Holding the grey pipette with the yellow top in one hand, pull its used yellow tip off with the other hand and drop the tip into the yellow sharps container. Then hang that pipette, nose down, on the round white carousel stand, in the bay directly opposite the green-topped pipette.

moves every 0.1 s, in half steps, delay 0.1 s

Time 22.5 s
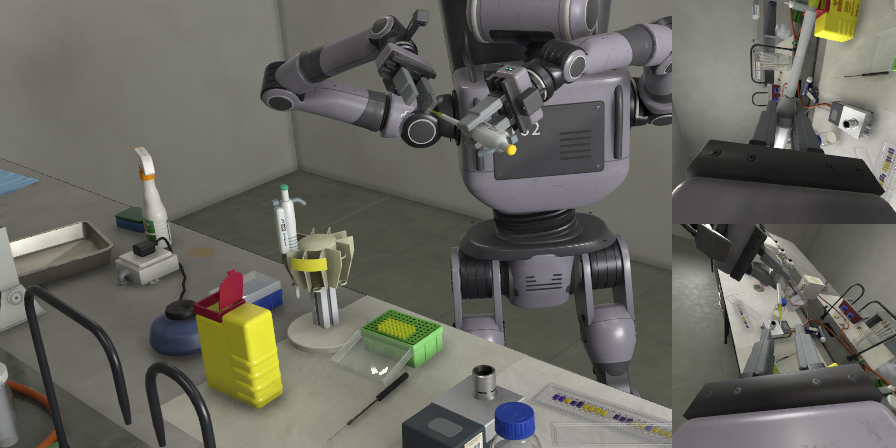C523 R521625667518535408424445464031e454633754 L536627625423534447531594514023e632618702

hold
hold
L500500500
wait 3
R506504488
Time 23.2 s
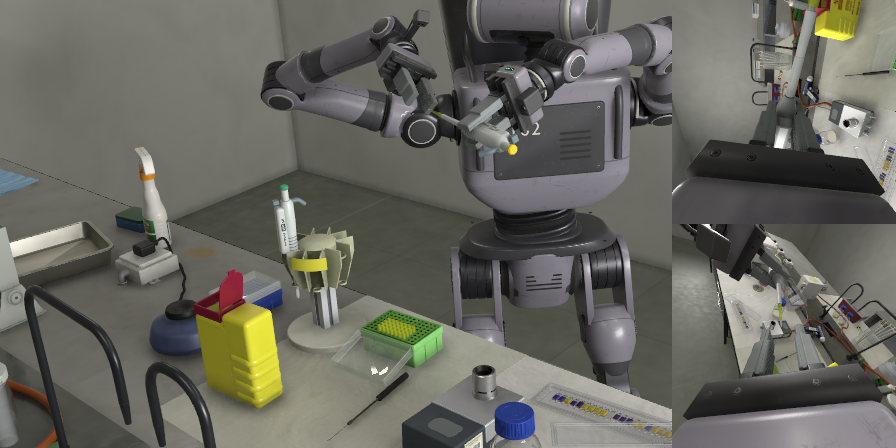C523 R521625667518535408424445464031e455633754 L536626625423534447532594514023e632618702

R512508472501502498500
R518510460
R520508456
R521506459
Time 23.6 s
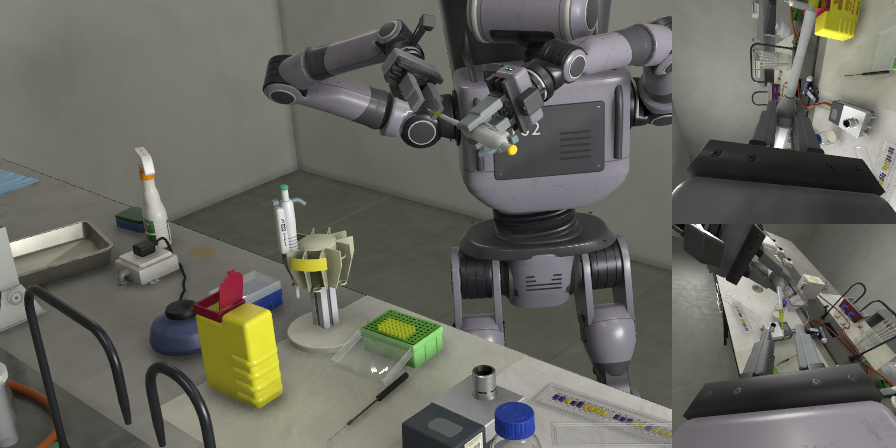C523 R523627661518535408423446465031e456630751 L536627625423534447532594514023e632618702

R517502462
R514500469
R512500477
R506498488
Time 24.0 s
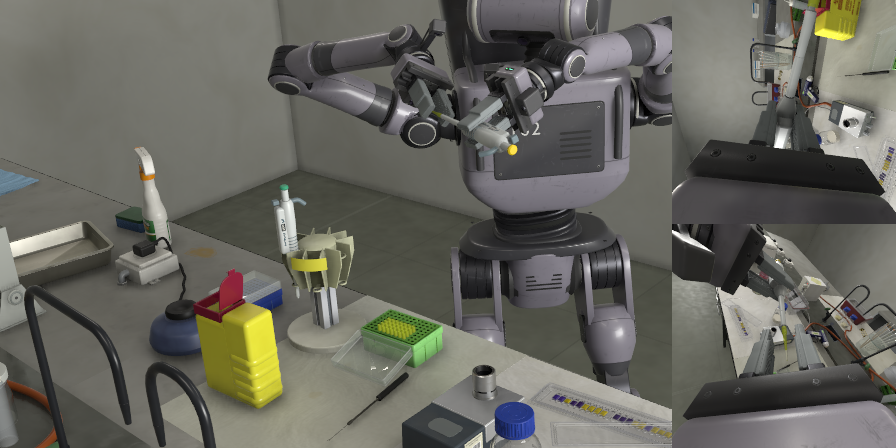C523 R527627653518535408423446465031e460624746 L536627625423534447532594514023e632618702

hold
hold
R499500502498500499469
hold
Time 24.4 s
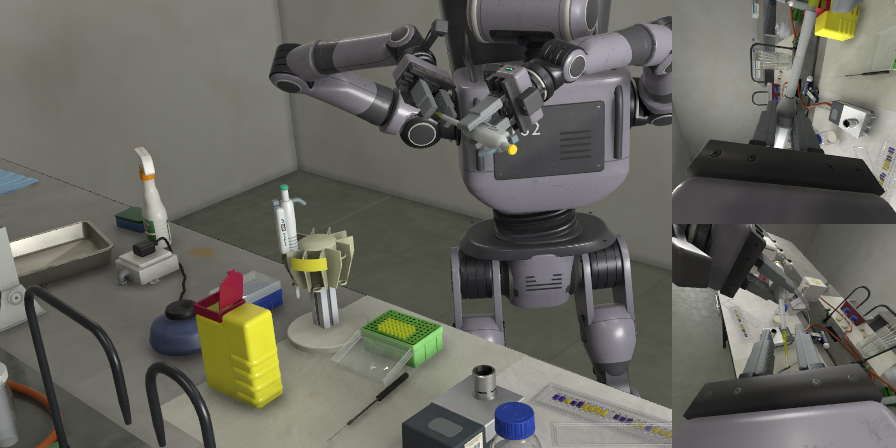C523 R527627652518535408423446465031e461623745 L536627625423534447532594514023e632618702

L500500500500498500500
hold
hold
hold
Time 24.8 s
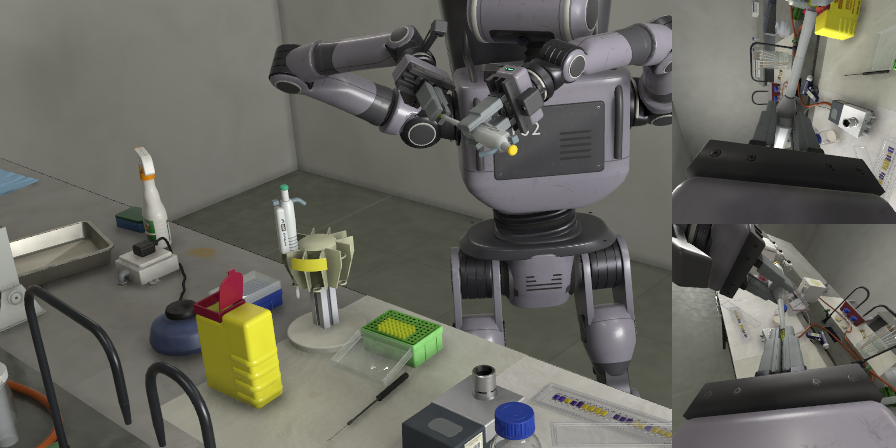C523 R527627652518534408423446465006e461623746 L536627625423534446532594515023e632617702

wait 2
R500500504
R497500510
R494500515
R493500519
R489500521
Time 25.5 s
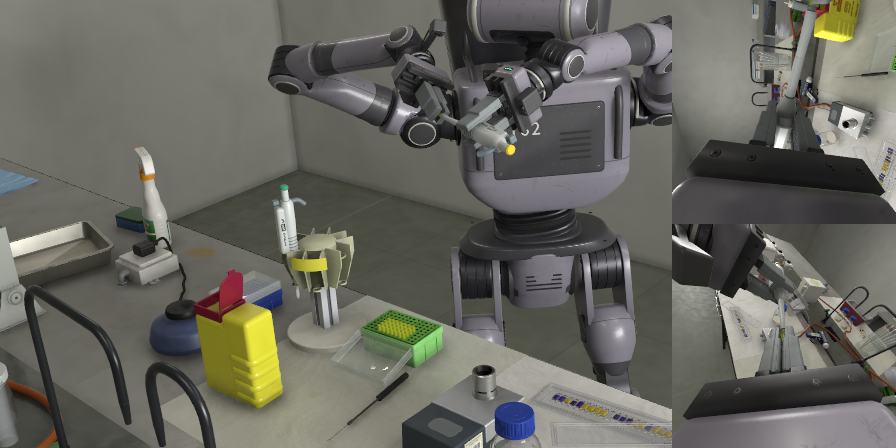C523 R527627654518534408423446465006e460624747 L536627625423534446532594515023e632617702

R487500525
R488500523
R492500520
R496502512
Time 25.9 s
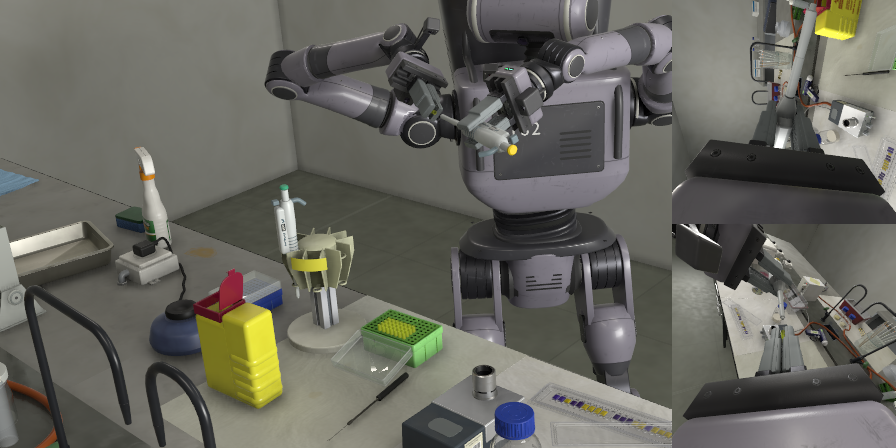C523 R524627659518534408423446465006e458627750 L536627625423534446532594515023e631617702

hold
hold
hold
R480506492504498509500 L501508512495506493500
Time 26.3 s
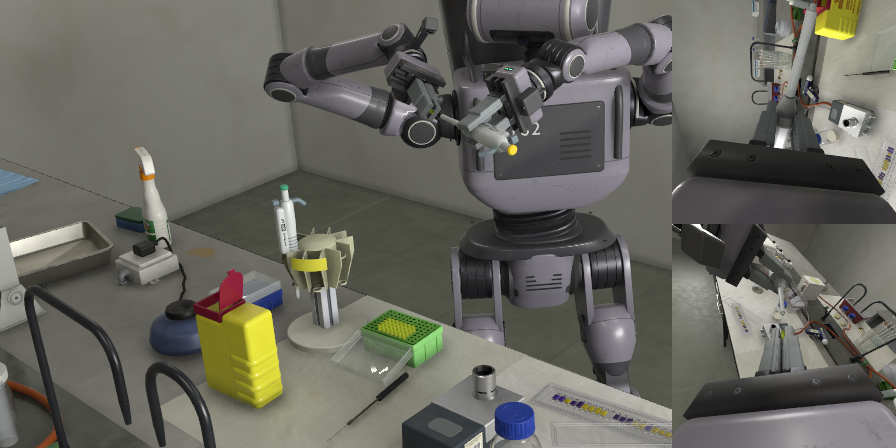C523 R524627660518534408423446465006e457628751 L536627625423534446532594515023e631617702

R456516484511494519500 L499516524490514484500
R436524476514492525500 L499524533487520478500
R425528471517490529500e488528496 L498528539484522474500
R422530469518488531500 L500530540482522473500
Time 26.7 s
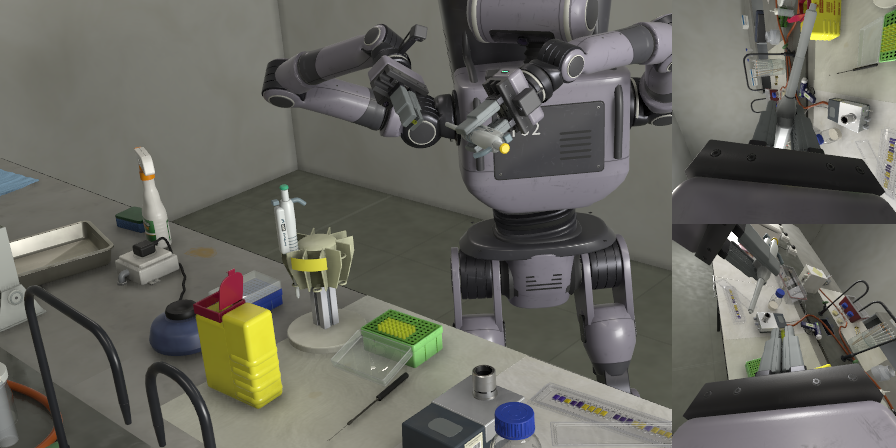C523 R514631656516544411433439458006e456631751 L535630630422540451544590504023e634617702

R422530469519488532500 L499530542482524473500e508490506
R421528471518490531500 L499530542482524473500
R421528471518490531500 L501530541483524471500
R421528471517488533500 L501530541483524471500
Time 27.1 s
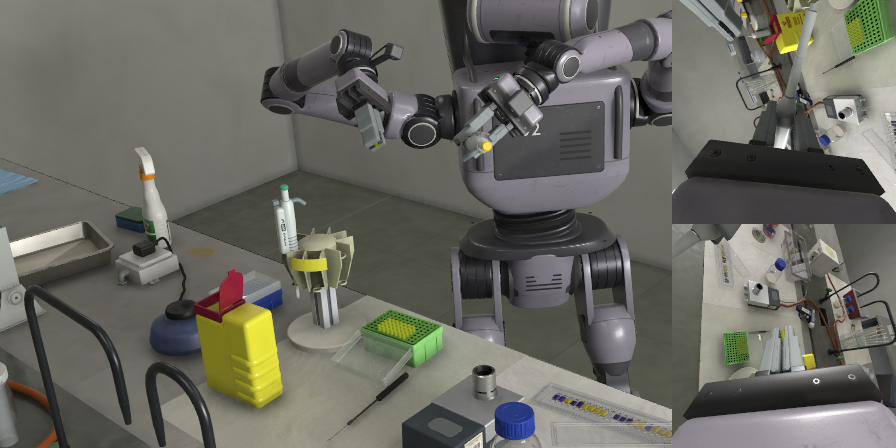C523 R497637650512558420452433444006e455635750 L535637639423549459560579484023e636615703

R422530469518488534500 L500530540482524473500
R423528470517488533500 L500530540482522473500
R421528471518488531500 L501530541482522473500
R421526471518488531500e512490472 L501530541482524473500
